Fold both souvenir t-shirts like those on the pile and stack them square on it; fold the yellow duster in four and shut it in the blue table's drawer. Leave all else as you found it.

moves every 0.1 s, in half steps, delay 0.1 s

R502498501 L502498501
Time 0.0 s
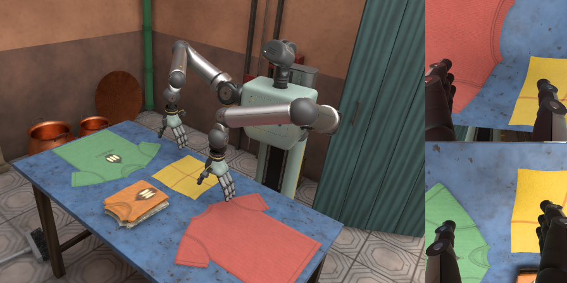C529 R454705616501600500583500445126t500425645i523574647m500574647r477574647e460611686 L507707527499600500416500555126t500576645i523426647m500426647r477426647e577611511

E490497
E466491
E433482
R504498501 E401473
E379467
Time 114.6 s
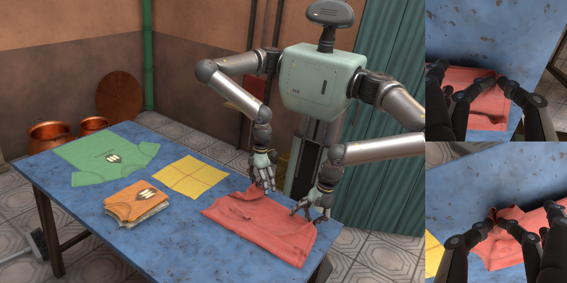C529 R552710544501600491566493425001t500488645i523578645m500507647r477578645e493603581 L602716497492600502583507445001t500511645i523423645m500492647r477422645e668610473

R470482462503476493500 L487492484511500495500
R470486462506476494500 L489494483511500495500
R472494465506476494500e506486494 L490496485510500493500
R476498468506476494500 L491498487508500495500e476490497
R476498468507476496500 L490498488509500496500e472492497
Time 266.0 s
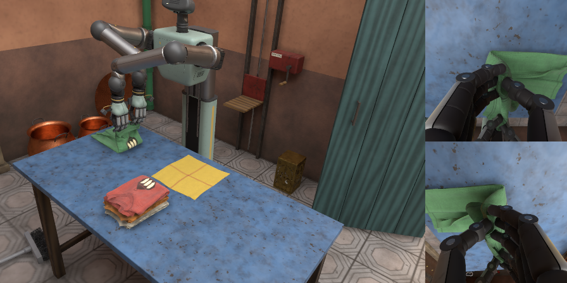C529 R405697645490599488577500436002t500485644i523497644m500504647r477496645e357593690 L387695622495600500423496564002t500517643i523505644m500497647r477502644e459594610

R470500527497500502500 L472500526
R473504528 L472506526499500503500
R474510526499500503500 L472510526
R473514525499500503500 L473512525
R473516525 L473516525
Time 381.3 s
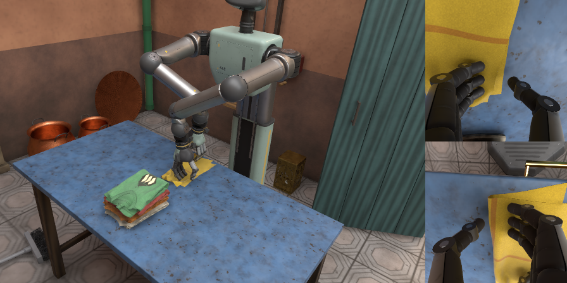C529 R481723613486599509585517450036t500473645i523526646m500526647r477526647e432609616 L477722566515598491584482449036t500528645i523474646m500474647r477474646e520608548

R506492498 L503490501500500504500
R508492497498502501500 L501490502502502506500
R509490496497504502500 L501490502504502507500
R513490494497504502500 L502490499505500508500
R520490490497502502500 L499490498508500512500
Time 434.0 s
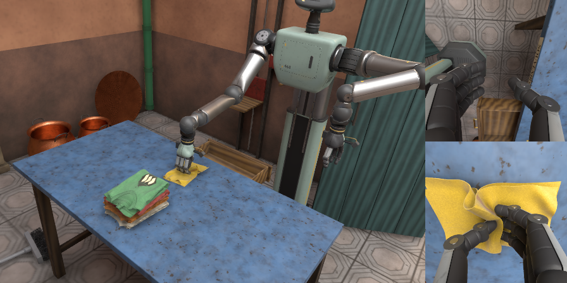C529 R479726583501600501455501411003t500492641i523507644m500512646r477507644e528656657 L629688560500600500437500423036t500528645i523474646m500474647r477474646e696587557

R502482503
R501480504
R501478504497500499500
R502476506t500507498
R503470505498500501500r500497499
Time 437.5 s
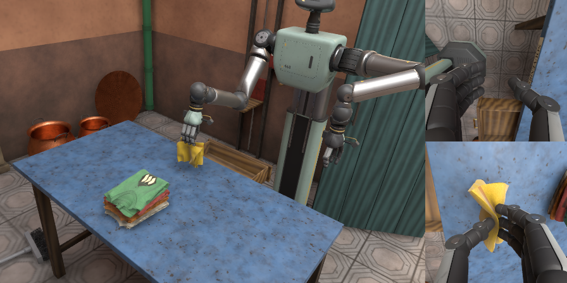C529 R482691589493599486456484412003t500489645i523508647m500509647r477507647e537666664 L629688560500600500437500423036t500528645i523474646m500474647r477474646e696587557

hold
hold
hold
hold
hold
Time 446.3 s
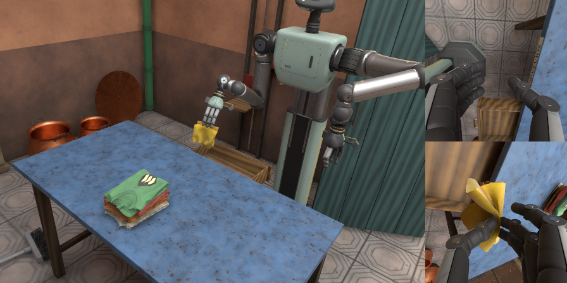C529 R500695644474585454496452412000t500493643i523531647m500511648r477507647e568685718 L629688560500600500437500423036t500528645i523474646m500474647r477474646e695587557

R506514513518482510500
R505516511520480508500
R505516511519478507500
R504518509515478505500
R504518509514476503500
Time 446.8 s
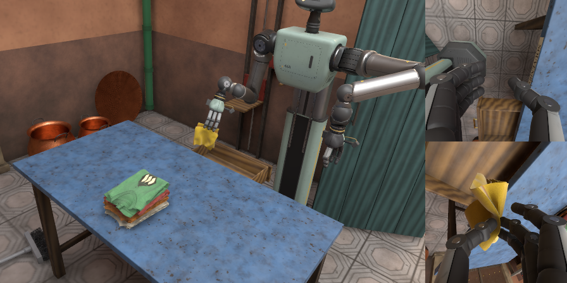C529 R502700647474590466517469406000t500493643i523531647m500511648r477507647e559683729 L629688560500600500437500423036t500528645i523474646m500474647r477474646e695587557

R502520511516474502500
R502520511516474502500
R501522509514474500500
R499524510514474500500e489500495
R500522507514474500500e486500497
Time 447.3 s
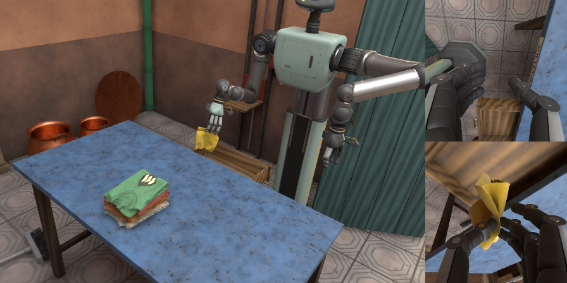C529 R503706649480594472540482410000t500493643i523531647m500511648r477507647e559683729 L629688560500600500437500423036t500528645i523474646m500474647r477474646e695587557

R499522506516474502500e489500495
R499524506514476500500e493500493
R501524504514478500500e493500493
R501524502513480498500e493502490
R498522501511482498500e493502486
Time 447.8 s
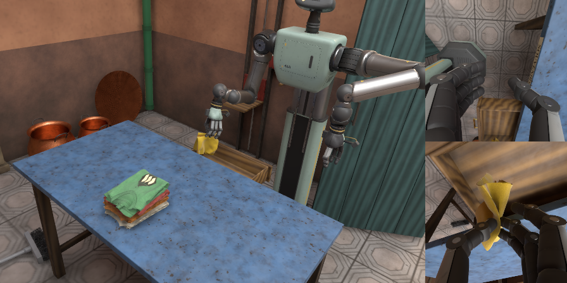C529 R503713651486597481560494420000t500493643i523531647m500511648r477507647e557683728 L629688560500600500437500423036t500528645i523474646m500474647r477474646e695587557

R498522501509484496500
R498524501510486493500
R498522501510486493500
R498520501509488496500
R500520500508490497500
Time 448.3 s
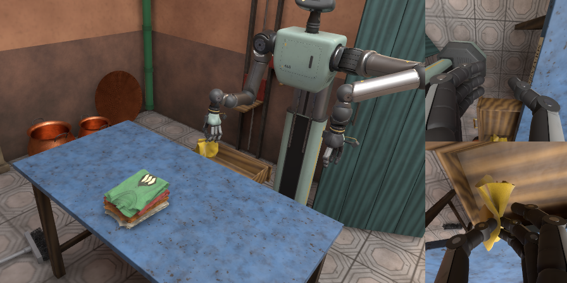C529 R503719651493599489572498430000t500493643i523531647m500511648r477507647e555684724 L629688560500600500437500423036t500528645i523474646m500474647r477474646e695587557

R501518502507490496500
R499516503505490497500
R498514501505492497500
R500508500
R501502502500498500500
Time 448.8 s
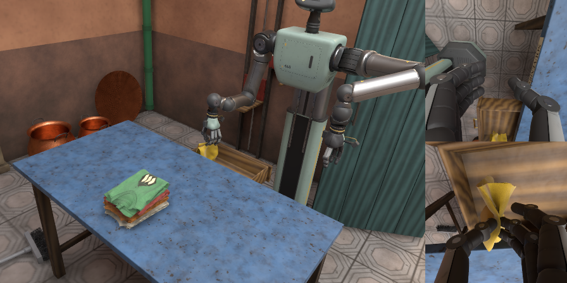C529 R503725651497600495578499437000t500493643i523531647m500511648r477507647e555684721 L629688560500600500437500423036t500528645i523474646m500474647r477474646e695587557

hold
R499498503
hold
hold
hold
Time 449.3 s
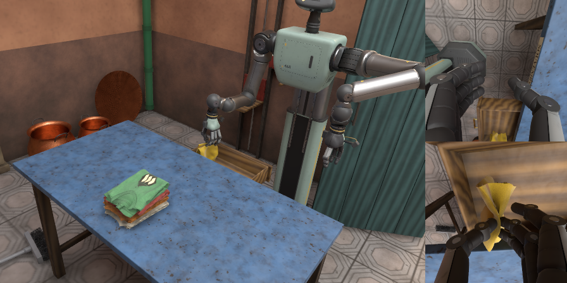C529 R503725651497600495578499438000t500493643i523531647m500511648r477507647e555684721 L629688560500600500437500423036t500528645i523474646m500474647r477474646e695587557

hold
hold
hold
hold
hold
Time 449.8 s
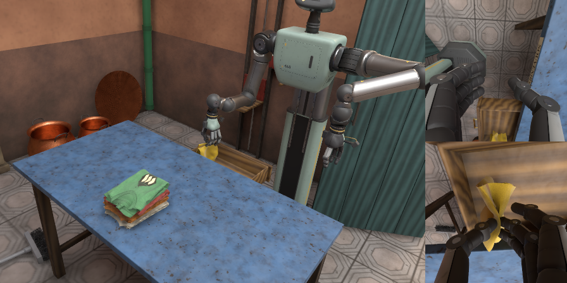C529 R503725651497600495578499438000t500493643i523531647m500511648r477507647e555684721 L629688560500600500437500423036t500528645i523474646m500474647r477474646e695587557

R501504502502500499500
R503510501
R502512499502500499500
R503514498502500499500
R505516497502500499500
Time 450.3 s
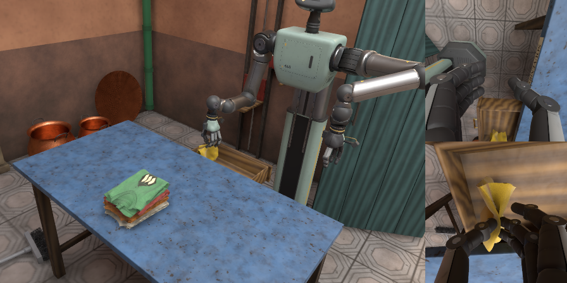C529 R503727650498600497578500438000t500493643i523531647m500511648r477507647e555684720 L629688560500600500437500423036t500528645i523474646m500474647r477474646e695587557

R506516498502500499500
R508516497502500499500
R510516493503500501500
R513514491503500501500
R515514490503500501500
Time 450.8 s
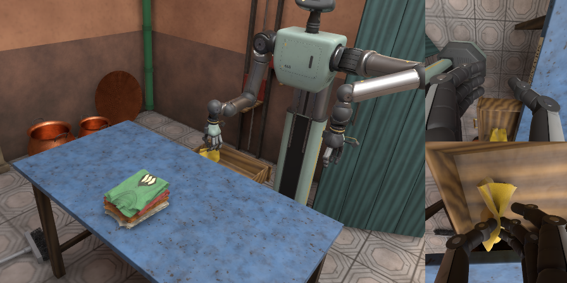C529 R505732648498600499578501438000t500493643i523531647m500511648r477507647e556684719 L629688560500600500437500423036t500528645i523474646m500474647r477474646e695587557

R517514489503500501500
R517514486503500501500
R517512486501500502500
R518510488501500502500
R518510488501500502500
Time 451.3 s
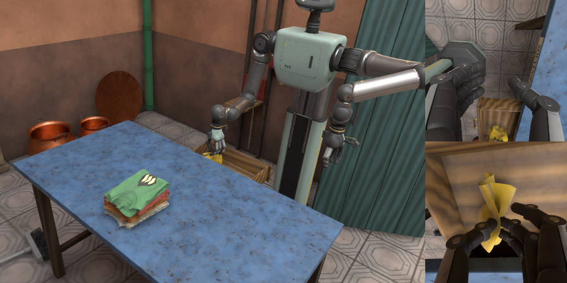C529 R510736645497600502578503438000t500493643i523531647m500511648r477507647e555684718 L629688560500600500437500423036t500528645i523474646m500474647r477474646e695587557

R517510486501500502500
R518510488
R518510488501500502500
R518508488
R517506489
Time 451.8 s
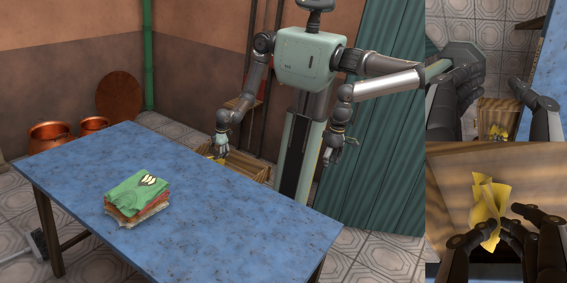C529 R515739641495600504578506438000t500493643i523531647m500511648r477507647e554684717 L629688560500600500437500423036t500528645i523474646m500474647r477474646e695587557

R517506489
R515504490
R512502492501500502500
R510502493
hold
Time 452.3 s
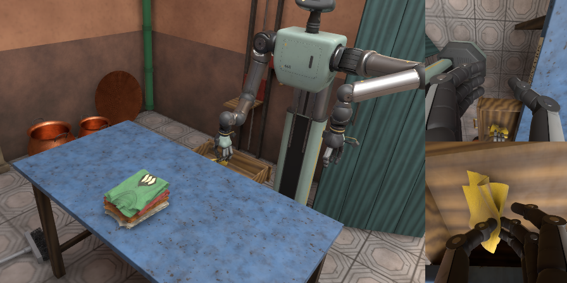C529 R519740638494600504578507438000t500493643i523531647m500511648r477507647e553684716 L629688560500600500437500423036t500528645i523474646m500474647r477474646e695587557

R503500501
hold
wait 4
R504502499
R508506495
R513508491501500502500
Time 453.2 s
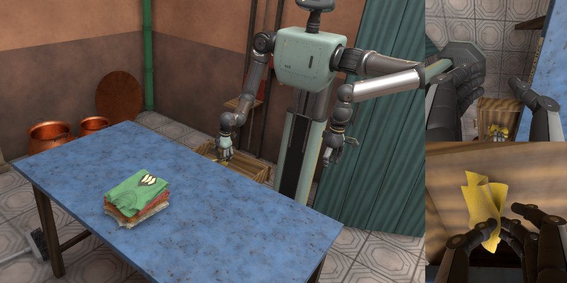C529 R520741637495600504578507438000t500493643i523531647m500511648r477507647e553684715 L629688560500600500437500423036t500528645i523474646m500474647r477474646e695587557

R515510490
R517512489501500502500
R520512487
R521512484501500502500
R521512484
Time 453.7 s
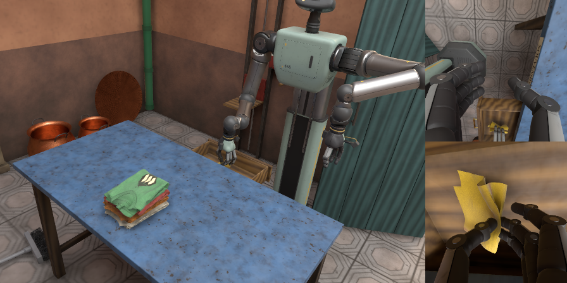C529 R524744634493600506578509438000t500493643i523531647m500511648r477507647e553684713 L629688560500600500437500423036t500528645i523474646m500474647r477474646e695587557

R521512484501500502500
R523512485502500503500
R523512485
R521510484501500502500
R522510486501500502500
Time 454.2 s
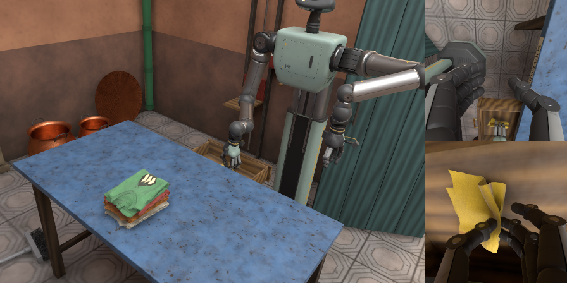C529 R530747629491599508578512438000t500493643i523531647m500511648r477507647e552684709 L629688560500600500437500423036t500528645i523474646m500474647r477474646e695587557

R522508486501500502500
R518508488501500502500
R517506489501500502500
R513506491501500502500
R512504492
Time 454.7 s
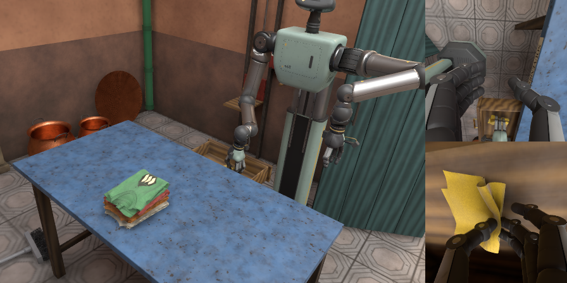C529 R536750625489599509578515439000t500493643i523531647m500511648r477507647e552684705 L629688560500600500437500423036t500528645i523474646m500474647r477474646e695587557

hold
hold
hold
hold
R500498500502500503500
R502498499505500508500
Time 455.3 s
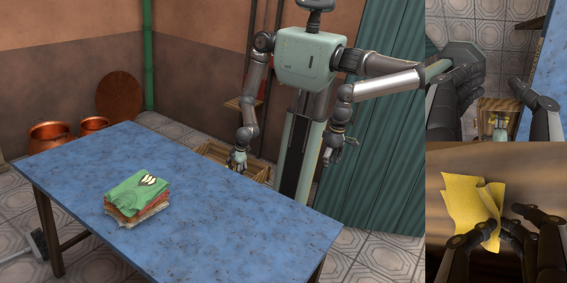C529 R537751623488599510577515439000t500493643i523531647m500511648r477507647e552684704 L629688560500600500437500423036t500528645i523474646m500474647r477474646e695587557

R503498501507500510500
R503500501509500511500
R503500501510502512500e468486461
R503498501512502514500
R503498501513500516500
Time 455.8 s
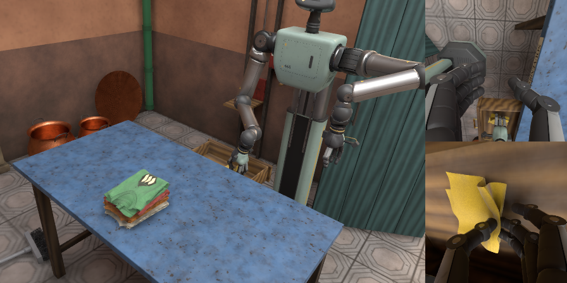C529 R538750623478596517575527440000t500493643i523531647m500511648r477507647e544682698 L629688560500600500437500423036t500528645i523474646m500474647r477474646e695587557

R503498501513500516500
R504500499513500516500
R504500499513500516500
R503498501513500513500
R504498499513502513500
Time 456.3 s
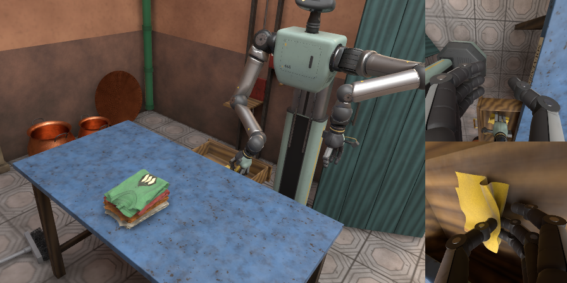C529 R538750623464589528570546445000t500493643i523531647m500511648r477507647e539678688 L629688560500600500437500423036t500528645i523474646m500474647r477474646e695587557

R504500499510502512500
R502500499508500512500
R503500501507500510500
R501498502505500508500
R501498502503500505500
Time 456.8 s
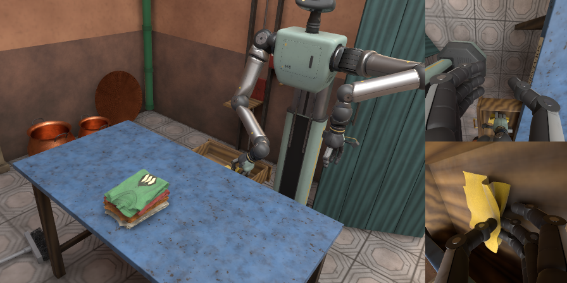C529 R538750622454581537563559450000t500493643i523531647m500511648r477507647e540675679 L629688560500600500437500423036t500528645i523474646m500474647r477474646e695587557

hold
hold
hold
Rt500490502i500483500m500504499r500507500
Rt500485502i500487500m500508499r500510500
Rt500480502i500493500m500513499r500512500
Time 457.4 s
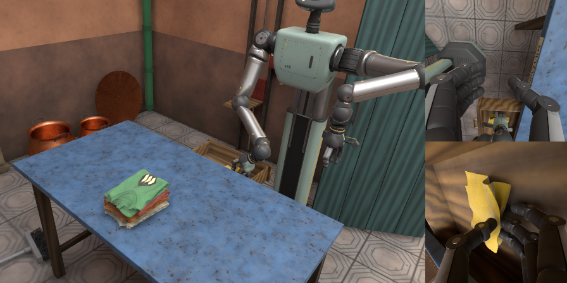C529 R538750622452579538562561451002t500492643i523528647m500511647r477509647e540675678 L629688560500600500437500423036t500528645i523474646m500474647r477474646e695587557

Rt500488501m500509500r500509500
Rt500496500m500504500
hold
hold
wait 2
R499498503499500498500
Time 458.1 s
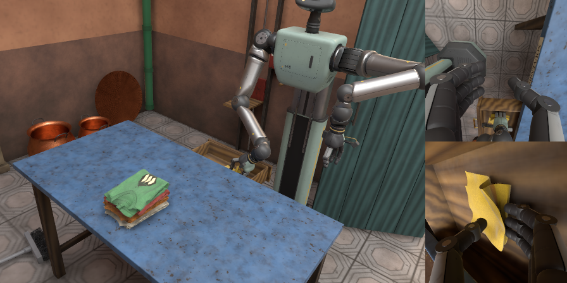C529 R538750622452579538562561451028t500477645i523521647m500522646r477521647e540675678 L629688560500600500437500423036t500528645i523474646m500474647r477474646e695587557

R499498503498500497500
R499500503497500495500
R501500502497500495500
R503498501494500494500
R503498501494500494500
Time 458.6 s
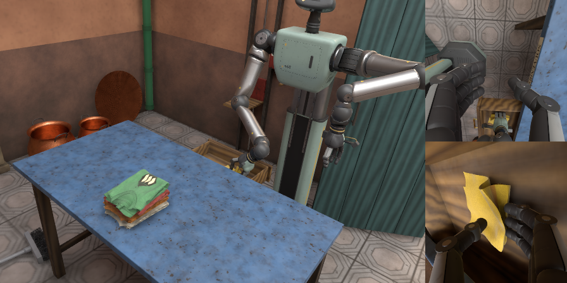C529 R539750622455582536564558449028t500477645i523521647m500522646r477521647e540676680 L629688560500600500437500423036t500528645i523474646m500474647r477474646e695587557

R502500503494500494500
R504500502493500493500
R507500503493500490500
R508498502490498488500
R511500502488498486500
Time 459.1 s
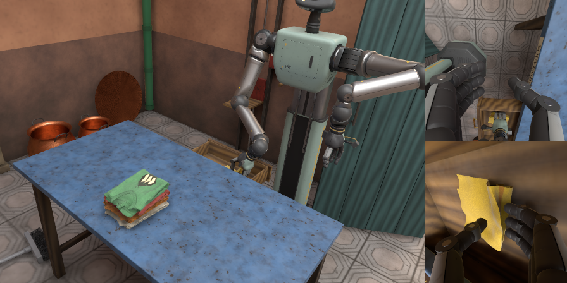C529 R540750622462587531568549446028t500477645i523521647m500522646r477521647e540677684 L629688560500600500437500423036t500528645i523474646m500474647r477474646e695587557

R512500504487500484500
R515500505486500483500
R518500502486500483500
R520500501486500483500
R519498500485500484500
